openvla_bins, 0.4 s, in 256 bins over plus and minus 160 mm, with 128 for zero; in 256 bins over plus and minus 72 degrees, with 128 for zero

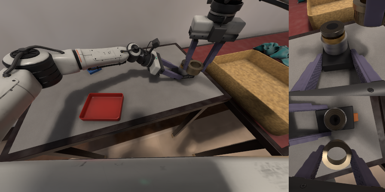R 210 -122 405, 1 57 82, 98 14 -11, 60. L 176 -128 519, 88 21 42, 9 80 -59, 66. Camera 363, 0 -59 -81

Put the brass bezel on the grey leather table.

129 178 145 128 144 150 92 128 128 128 128 128 128 104
